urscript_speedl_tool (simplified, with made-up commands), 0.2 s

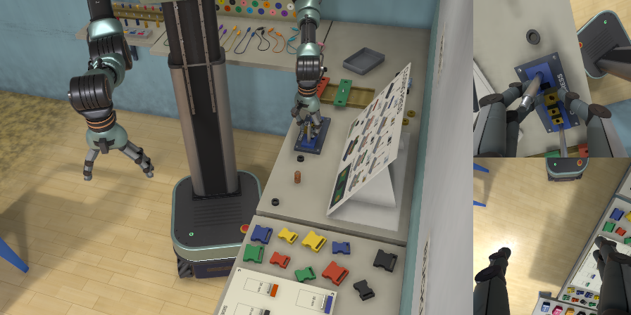R -342 780 814, 0 100 0, 100 0 7, 126, tips 0 -75 146, 12 74 147, -12 74 147. L 157 1040 1251, 0 100 0, -75 0 66, 25, tips 0 16 146, 12 -34 147, -12 -17 147. Base. Camera 1102, -5 68 73, 100 8 0

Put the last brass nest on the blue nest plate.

right: speedl(in_tool([0.000, 0.000, 0.000, 0.00, 0.00, 0.00]), a=5)
right: rq_move(0)
right: set_thumb([0.000, 0.000, 0.000])
right: set_index([0.000, 0.000, 0.000])
right: set_middle([0.000, 0.000, 0.000])
left: speedl(in_tool([-0.001, -0.001, 0.001, 0.00, 0.00, 0.00]), a=5)
left: rq_move(237)
left: set_thumb([0.000, 0.000, 0.000])
left: set_index([0.000, 0.006, 0.000])
left: set_middle([0.000, 0.016, -0.005])
set_base([0.000, 0.000, 0.00])
